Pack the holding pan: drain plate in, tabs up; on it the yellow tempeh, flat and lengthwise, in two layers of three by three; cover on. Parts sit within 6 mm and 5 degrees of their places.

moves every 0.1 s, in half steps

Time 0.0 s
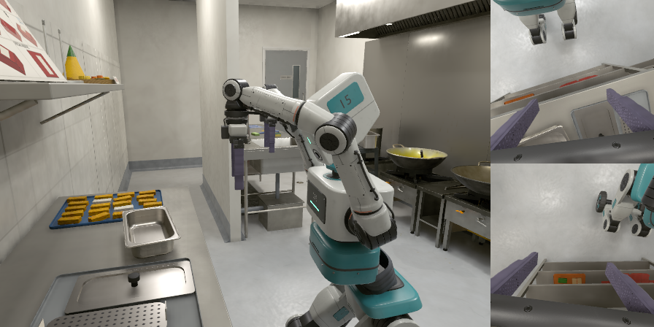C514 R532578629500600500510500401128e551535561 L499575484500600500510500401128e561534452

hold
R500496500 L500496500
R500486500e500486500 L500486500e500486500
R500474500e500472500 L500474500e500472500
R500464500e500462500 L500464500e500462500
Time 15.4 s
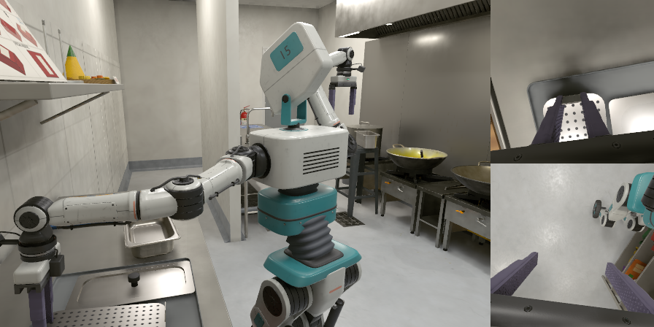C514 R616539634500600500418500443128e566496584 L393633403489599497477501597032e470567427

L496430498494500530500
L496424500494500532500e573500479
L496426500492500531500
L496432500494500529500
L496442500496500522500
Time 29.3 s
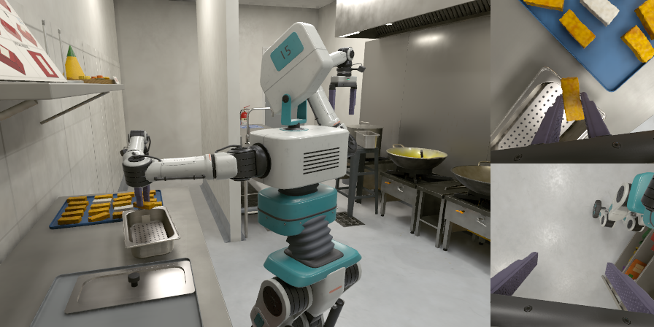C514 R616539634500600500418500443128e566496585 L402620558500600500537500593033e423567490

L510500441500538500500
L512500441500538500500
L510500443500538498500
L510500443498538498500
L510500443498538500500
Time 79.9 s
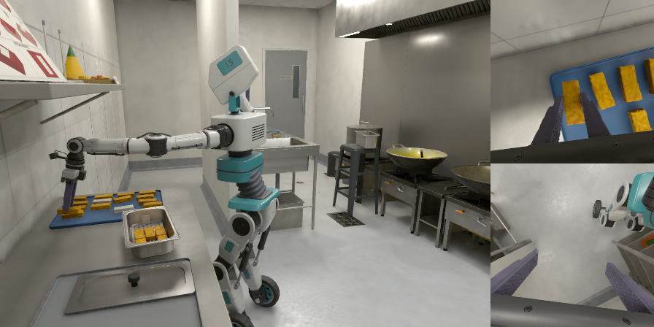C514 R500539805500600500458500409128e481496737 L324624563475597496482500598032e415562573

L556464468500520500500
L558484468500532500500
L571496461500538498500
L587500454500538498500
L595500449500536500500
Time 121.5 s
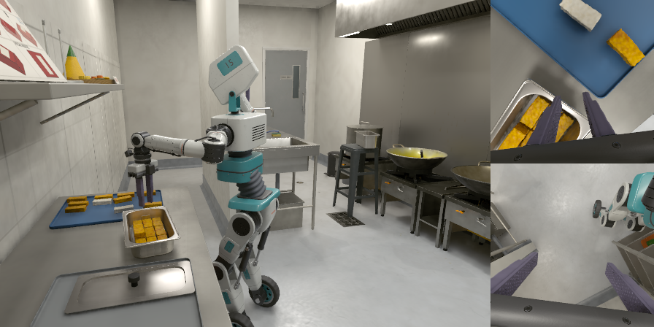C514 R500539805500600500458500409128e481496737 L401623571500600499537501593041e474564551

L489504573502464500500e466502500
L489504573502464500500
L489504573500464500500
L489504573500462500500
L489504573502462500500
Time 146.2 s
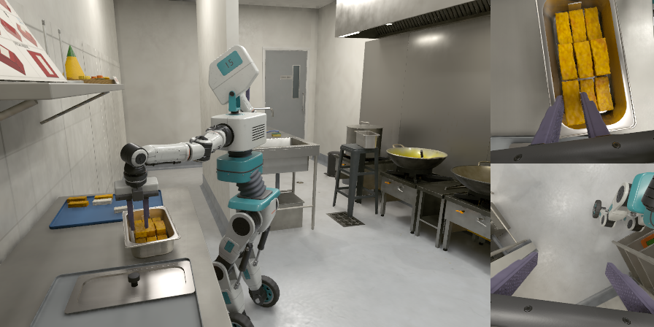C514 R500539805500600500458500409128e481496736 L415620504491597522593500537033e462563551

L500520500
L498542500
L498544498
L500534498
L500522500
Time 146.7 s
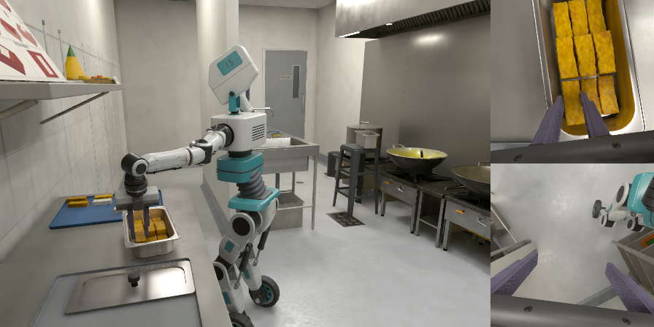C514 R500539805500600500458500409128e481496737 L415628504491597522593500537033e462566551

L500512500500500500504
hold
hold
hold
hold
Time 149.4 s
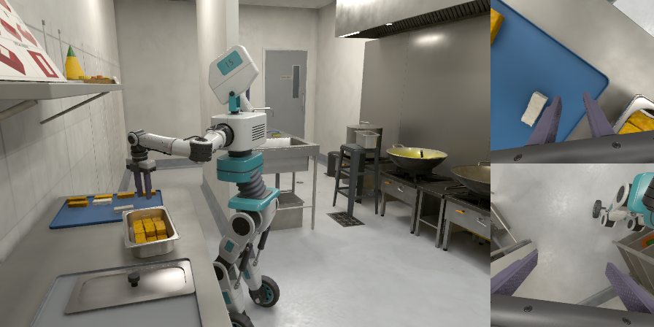C514 R500539805500600500458500409128e481496736 L394623588500599510587505451041e460564552

L471504604496532502500
L471504604496532502500
L471504604496532502500
L472504606496532502500
L472504606496532502500
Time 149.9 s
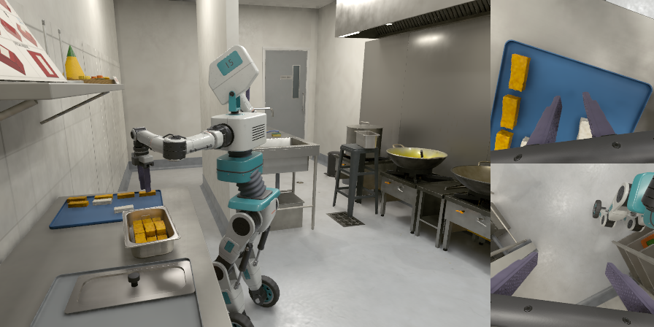C514 R500539805500600500458500409128e481496736 L386624620501600505566503425041e433563560

L470504606496532502500
L469504604496532502500
L475504596496530502500e421494572
Re496502502 L480502578498522502500e442492560
L486500553500516502500
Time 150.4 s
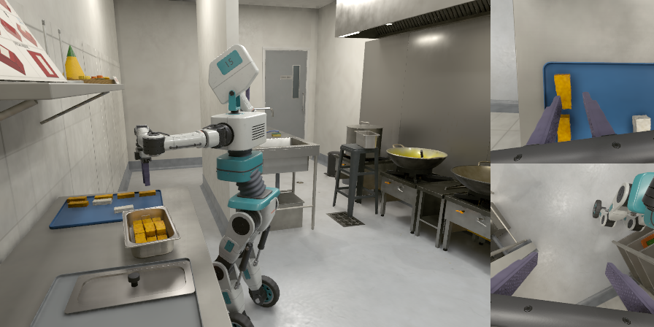C514 R500539805500600500458500409128e481496736 L379625647501600500543500410041e410562579

L494500525500508502500
hold
hold
hold
L498526498500502500500
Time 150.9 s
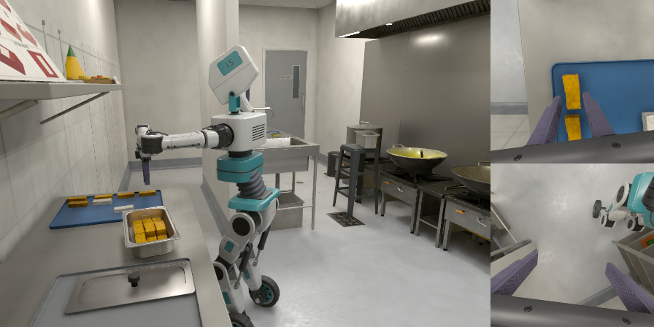C514 R500539805500600500458500409128e481496737 L378625650500600500540500408041e408562581

L498550496500504500500
L498554496
L500546498
L500530500
L500516500
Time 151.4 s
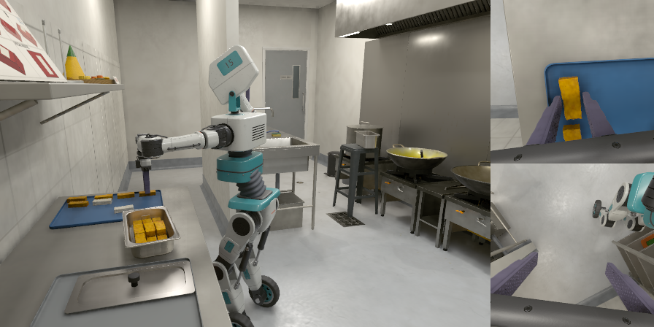C514 R500539805500600500458500409128e481496737 L378637649500600500538500408041e408566581

hold
L500502500
L500500500500500500497
hold
L500500500
hold
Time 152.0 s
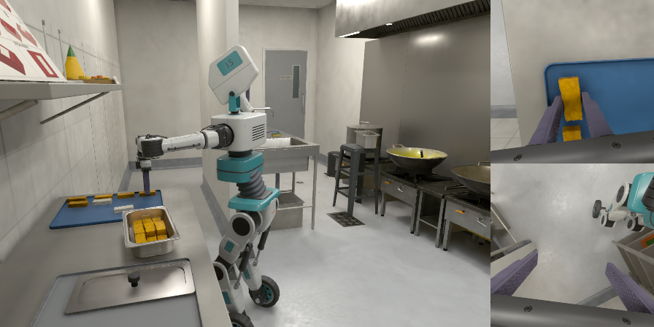C514 R500539805500600500458500409128e481496737 L378638649500600500538500408038e408566581

L500500500500500500497
hold
L500500500500500500497
hold
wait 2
L500460500
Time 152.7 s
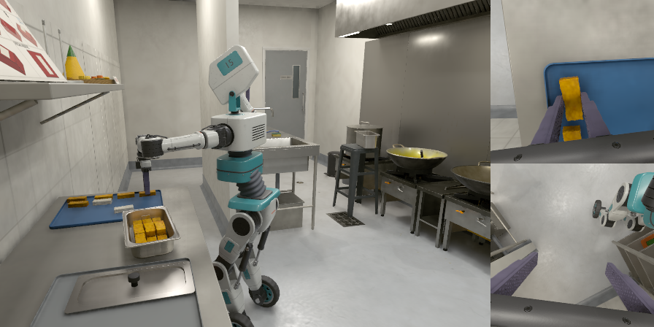C514 R500539805500600500458500409128e481496737 L378638649500600500538500408033e408566581

L502422494
L512418471500498500497
L522438448500494500500
L527464436500480500500
L527484432500470498500
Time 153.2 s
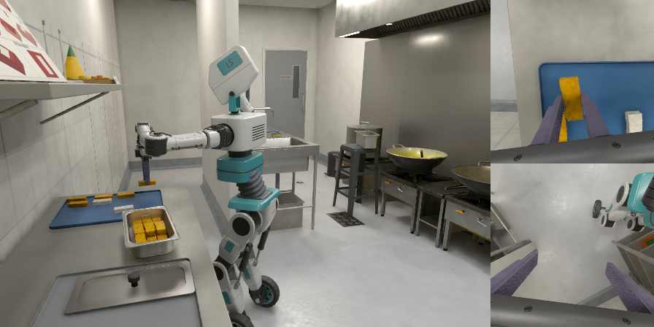C514 R500539805500600500458500409128e481496737 L381621640499600500545501410033e416562573

L532496421500466498500
L538500409500468498500
L541502401498468500500
L541500401498468500500
L541500401500468498500
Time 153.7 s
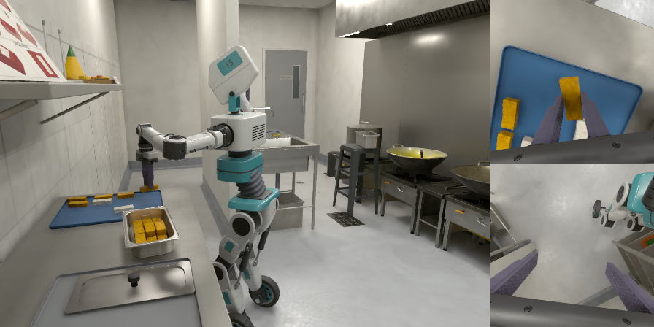C514 R500539805500600500458500409128e481496737 L391621615499600500570501428032e439563557

Re500500498 L541500401500468498500e600512469
L539500401498468500500e599516477
L539500403498470500500e595512485
L541500403500470498500e596508491
L541500401500468498500e590508498
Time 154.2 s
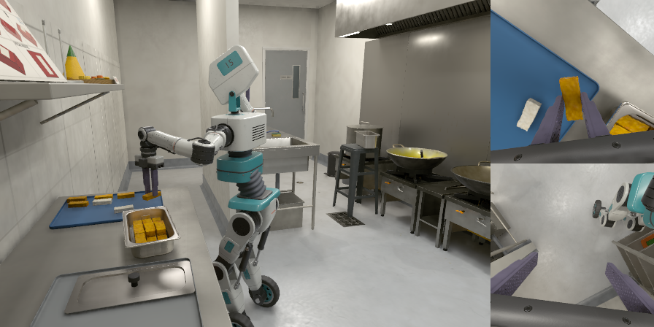C514 R500539805500600500458500409128e481496737 L402621588500600501588501452032e467566551

L541500401498468500500e581492504
L541500403498468500500e577480507
L539498403498468500500e567486511
L539498401498468500500e557498512
L539500401500470500500e547498511
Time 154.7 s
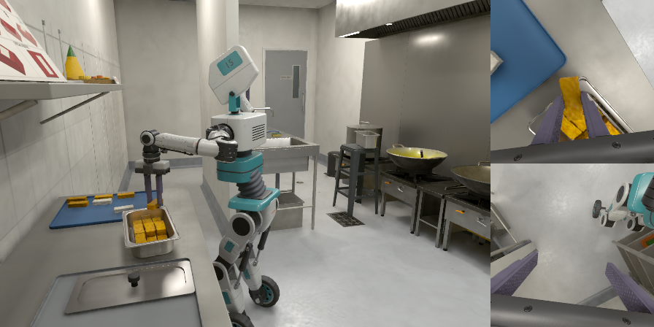C514 R500539805500600500458500409128e481496737 L413621561499600500598501481032e487564553

L541502401500470498500e539498511
L541500401498468498500e531500510
L539498401498468500500e523496506
L539500403498468500500e516496505
L541500403498468500500e508498503
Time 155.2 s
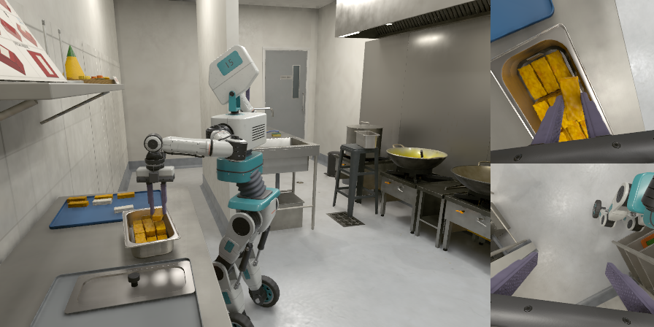C514 R500539805500600500458500409128e481496737 L423621536500600501600500508032e495564555

L541500401498468500500e500498500
L539500405498470500500e494496498
L530500422498476500500
L522500440498482500500
L512498467498490498500
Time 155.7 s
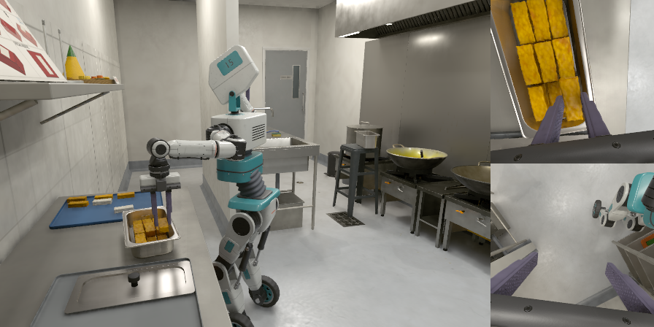C514 R500539805500600500458500409128e481496737 L433621511499600501593500536032e493563555

hold
L498500500498500500500
hold
L500504500
L500520500
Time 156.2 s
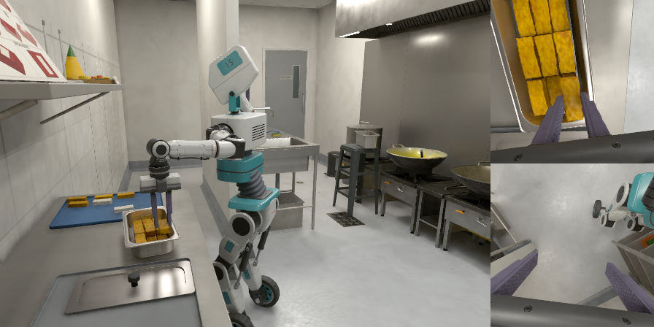C514 R500539805500600500458500409128e481496737 L434621509500600500593500537032e493563555

L498540500
L498544500
L500536500
L500522500
L500510500500500500504
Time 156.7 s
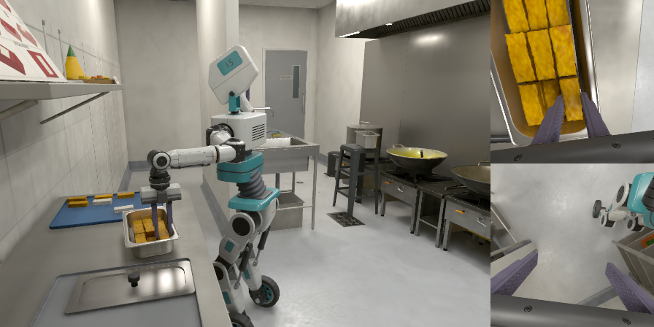C514 R500539805500600500458500409128e481496737 L434630509500600500593500537032e493566555

hold
L500500500
hold
hold
hold
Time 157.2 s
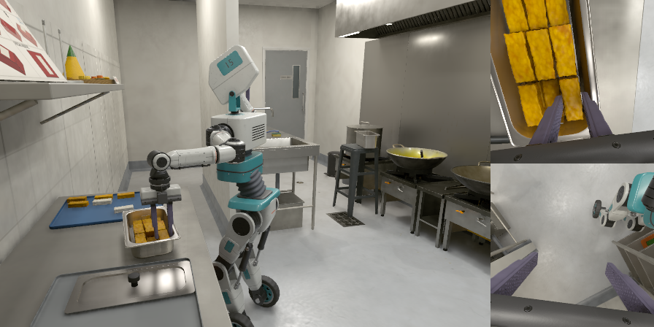C514 R500539805500600500458500409128e481496737 L434631509500600500593500537036e493566555

L498460502e500492500
L495426510500504500504e498482496
L475446544500514500500
L451484578500526500500
L441502594500532500500
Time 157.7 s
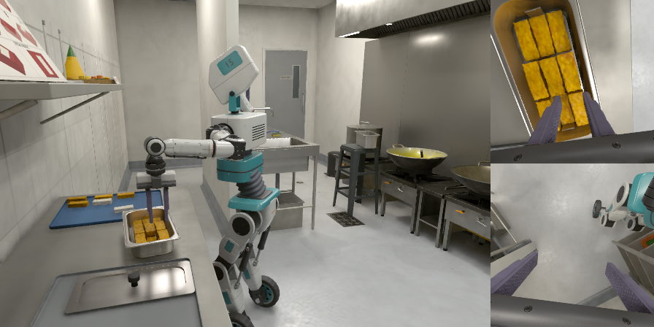C514 R500539805500600500458500409128e481496737 L426621521500600499597501524040e493563555

L441504596502532500500e486504495
L441504596502532500500e473508492
L441506596502534500500e465504488
L441504596502534500500e461504491
L441504596502532500500e451502489
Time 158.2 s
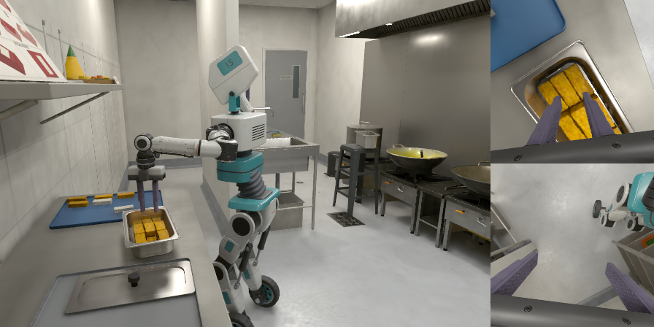C514 R500539805500600500458500409128e481496737 L410622548500600500600500493040e486564553

L441504594500532500500e443502490
L441504594500532500500e437500490
L441504596502532500500e429500495
L441502596502532502500e424498497
L441502594502532502500e418498502
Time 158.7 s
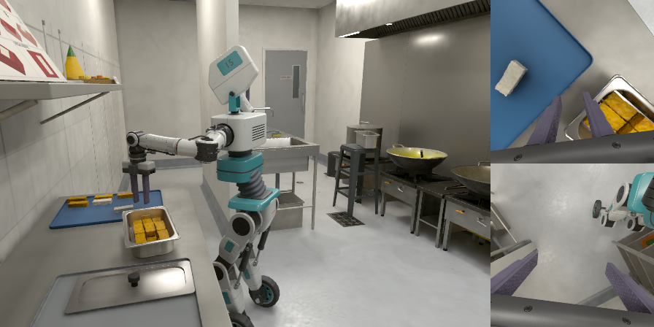C514 R500539805500600500458500409128e481496737 L394623574500600499593500463040e468564551

L441504594502532500500e412498508
L441504596500532500500e407500515
L441504596500532500500
L441504594502532502500
L441504594502532502500
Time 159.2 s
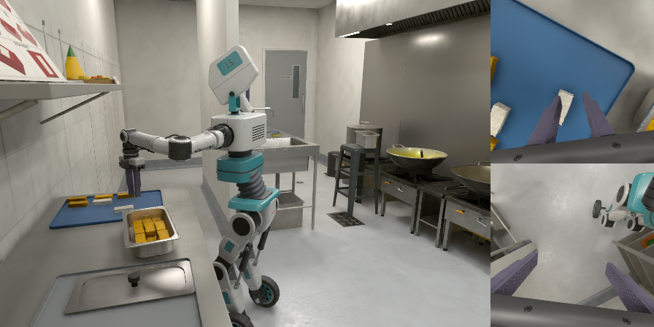C514 R500539805500600500458500409128e481496737 L380624598500600500579500439040e442563556

L441502594500532500500
L441504596500532500500
L441504596500532502500
L441504594500532502500e420498562
L441502594502532502500e425496568
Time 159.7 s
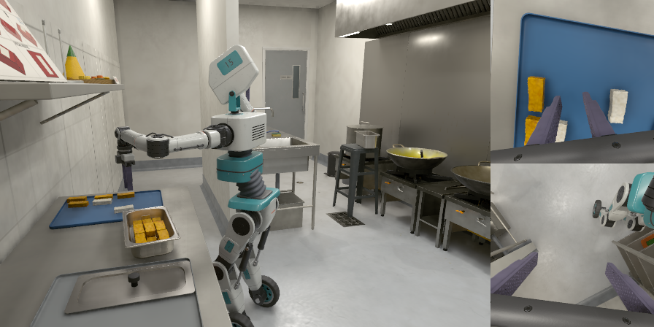C514 R500539805500600500458500409128e481496737 L362625627501600499554499416040e417564572

L442502592502532502500e429498573
L453504576500526502500e445502566
L466502555500518502500e461500549
L482500529500510502500e482500525
Le496500506
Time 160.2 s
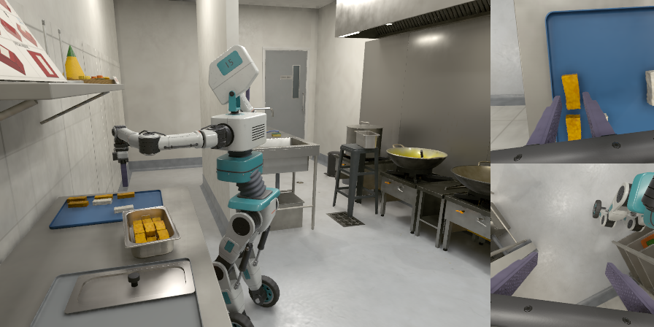C514 R500539805500600500458500409128e481496737 L353626642500600499538499408040e404563587

hold
hold
L498524498
L498546496
L500552496
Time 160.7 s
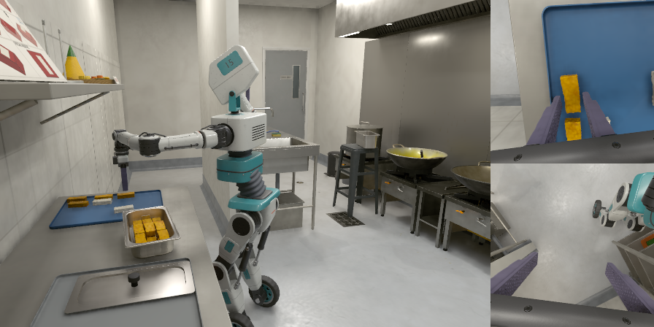C514 R500539805500600500458500409128e481496737 L353632642500600499538500408040e404565587

L500542500
L500528500
L500516500
hold
L500502500
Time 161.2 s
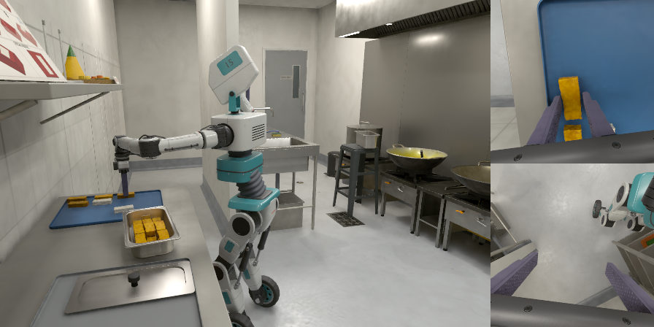C514 R500539805500600500458500409128e481496737 L353637642500600500538500408040e404567587

L500500500500500500497
hold
hold
hold
L500500500500500500497
hold
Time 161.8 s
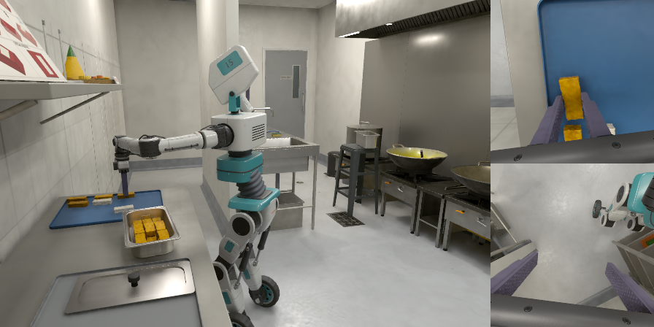C514 R500539805500600500458500409128e481496737 L353637642500600500538500408034e404567587

L500500500500500500497
hold
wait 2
L500460500
L504420494
L516416473500496500500
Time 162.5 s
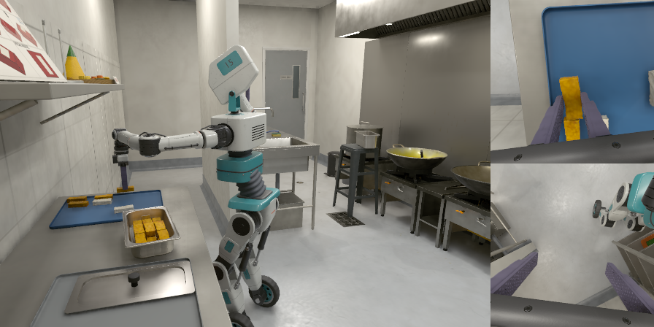C514 R500539805500600500458500409128e481496737 L353627640499600500539500408033e404565586

L528438450500492500500
L533466435502482500500
L537486431502470498500
L542496421500466498500
L548500410498468498500
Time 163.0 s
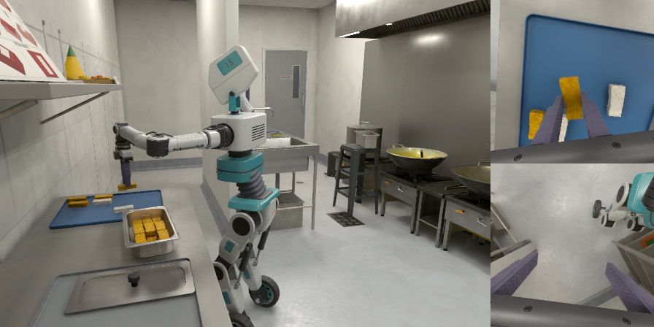C514 R500539805500600500458500409128e481496737 L364620621500600500559500419033e416563572

L551500406500468500500
L551500406500468500500
L551500404500468498500
L551500404500468498500
L551500404500470498500e586504464
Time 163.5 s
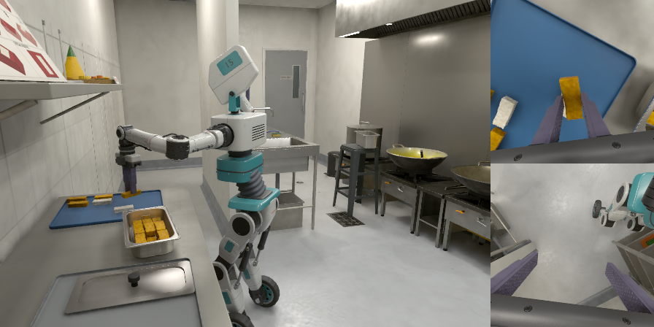C514 R500539805500600500458500409128e481496737 L377620595499600500580501441033e439563557

L553500406500470498500e584508472
Re502502502 L551500406498468500500e583508478
L551498406498468500500e579504482
L551500404500470498500e575502489
L551500404500470498500e570502497
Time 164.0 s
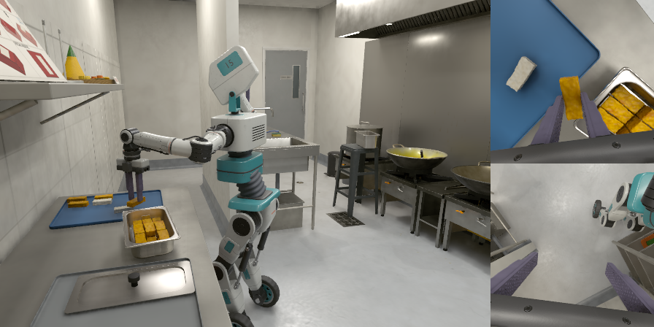C514 R500539805500600500458500409128e481497737 L392620568500600500594500466033e462564551

L551500404500468500500e566502497
L551500406498468500500e562504502
L551500406498468500500e550502502
L551500404500468498500e546504505
L551500404500470498500
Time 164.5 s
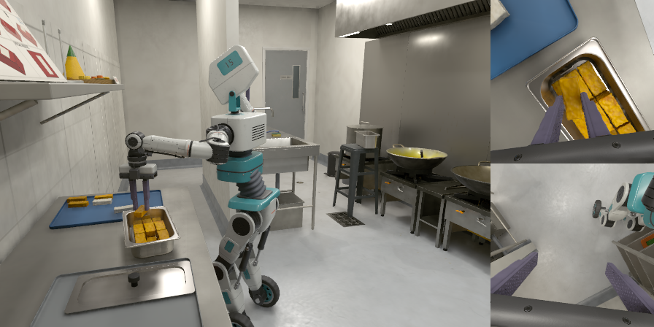C514 R500539805500600500458500409128e481496737 L406620542500600501600500496033e478565552

L551500406498470500500
L551500404498468500500
L551498404498468500500e516500503
L551500404498470500500e510500501
L550500408498470500500e502496500
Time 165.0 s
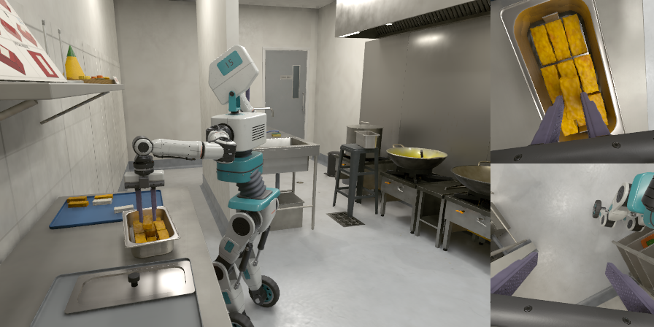C514 R500539805500600500458500409128e481496737 L420620516500600501597500526033e484565553

L541498425498474500500e496496498
L530500444498482500500
L516500469498490498500
hold
hold
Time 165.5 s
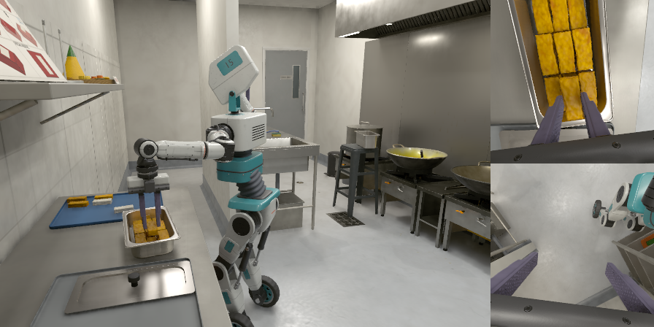C514 R500539805500600500458500409128e481496737 L425620506500600500593500537033e483564552

hold
L498520500
L498538500
L498538498
L500530500
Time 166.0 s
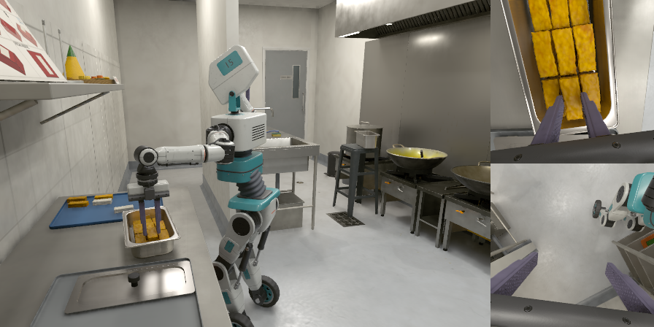C514 R500539805500600500458500409128e481496737 L425627506500600500593500537033e483565552

L500520500
L500510500500500502504
hold
hold
hold
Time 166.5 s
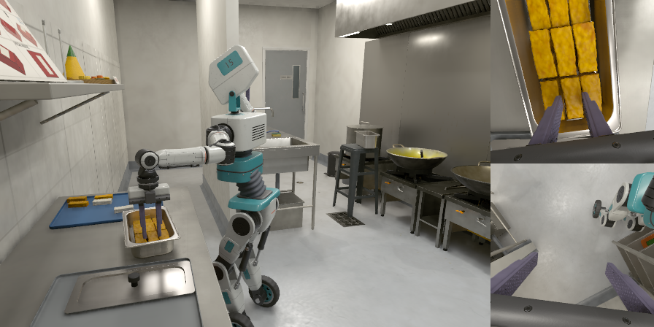C514 R500539805500600500458500409128e481496737 L425629506499600500593501537037e484566552

L500500500
hold
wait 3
L487478511500496500500
L470458526502490502504e488492497
L445468550502484504500e484500497
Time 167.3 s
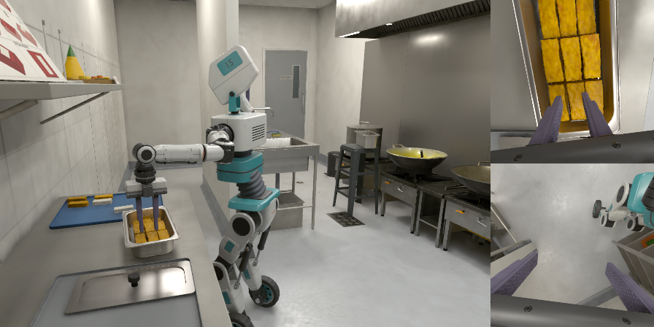C514 R500539805500600500458500409128e481496737 L420624510499600500591501542037e483565552

L427490567502476504500e476504496
L417500574504472504500e468510496
L415502574504472506500
L415502574504472506500
L415502574504472506500
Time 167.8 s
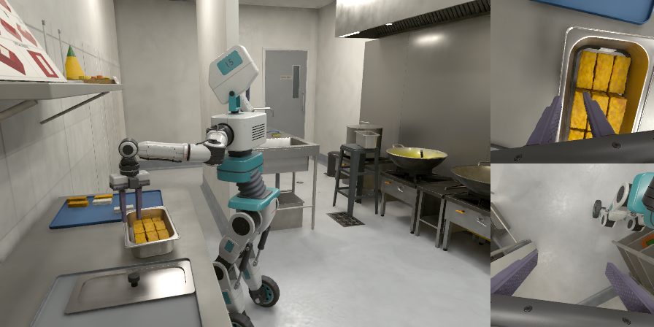C514 R500539805500600500458500409128e481496737 L398623530494600502577503564041e474566551

L415500574502472506500e454506499
L417500574503472508500
L417500574505472508500
L417502574504472506500
L415502574504472506500
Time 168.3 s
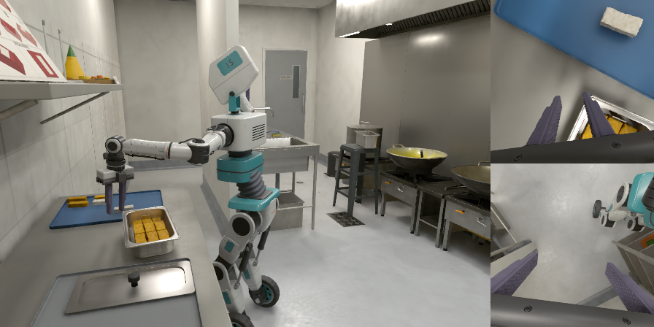C514 R500539805500600500458500409128e481496737 L375624551488599503557505582041e459566552

L415502572502472506500e435496513
L417500572502472506500e435500517
L415500572503472508500
L415500572505472508500
L417500574504472506500
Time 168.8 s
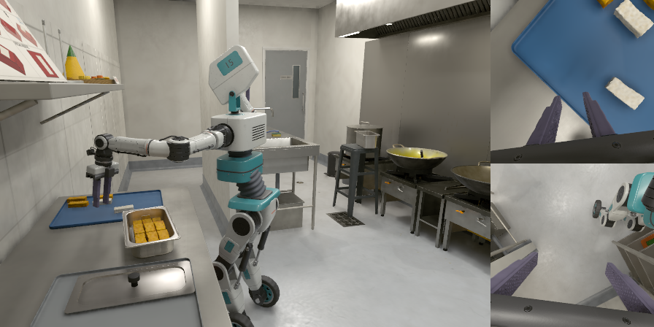C514 R500539805500600500458500409128e481496737 L352624571482598502534504594041e440564557

L417500574502472506500
L417502572503472508500
L415502572503472508500
L417500572502472506500
Re500500500 L415500572502474506500e426490563
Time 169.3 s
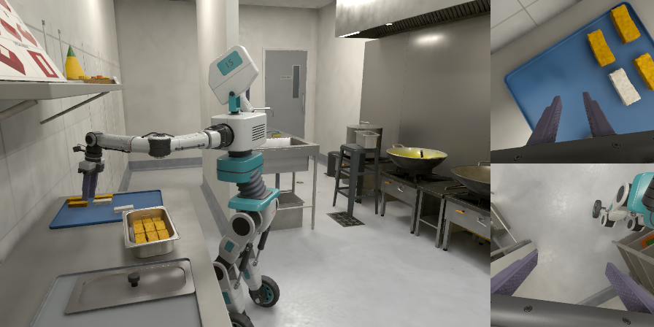C514 R500539805500600500458500409128e481496737 L329624591478597499507503600041e418563570

L417500572503474508500
L417498572503472508500
L421500570502472506500
L432502557502478506500
L451500542500484506500
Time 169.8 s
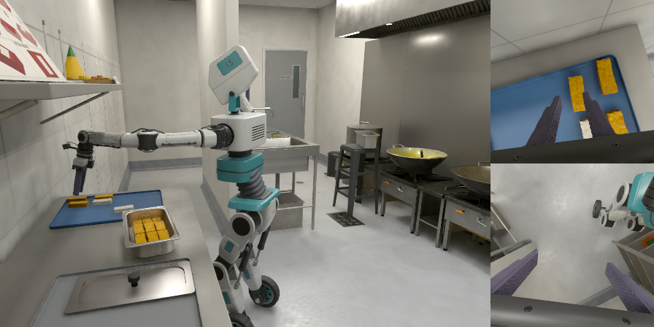C514 R500539805500600500458500409128e481496737 L309625609474596495484500599041e401561593

L473500520500492504500
hold
hold
hold
L500524500
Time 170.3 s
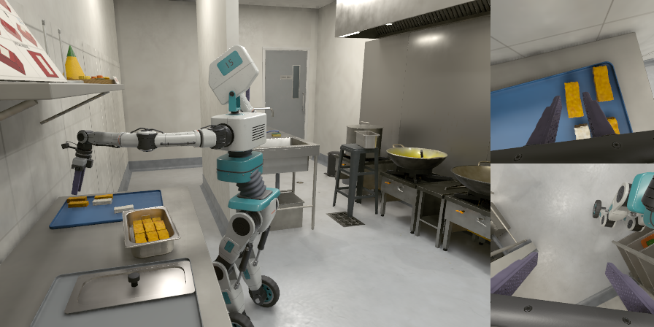C514 R500539805500600500458500409128e481496737 L307625611473596495482500598041e398561597

L498548500
L498554500
L500544500
L500530500
L500516500
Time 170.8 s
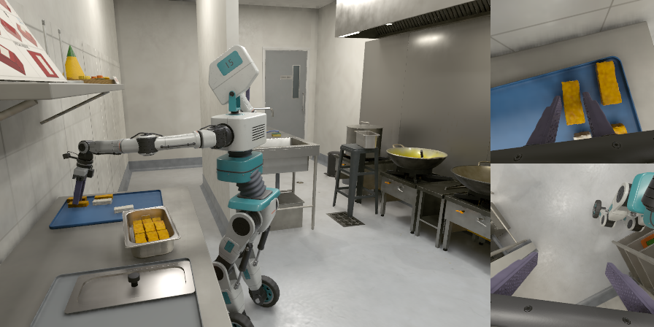C514 R500539805500600500458500409128e481496737 L307637611473596495482500598041e398566598

L500506500
hold
L500500500500500500497
L500500500
hold
L500500500500500500497
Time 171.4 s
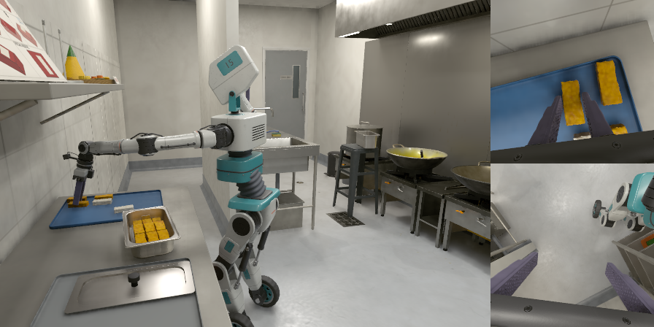C514 R500539805500600500458500409128e481496737 L307637611473596495482500598038e398567598

hold
L500500500500500500497
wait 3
L500500500500500500497
hold
hold
L500460500
L504422496
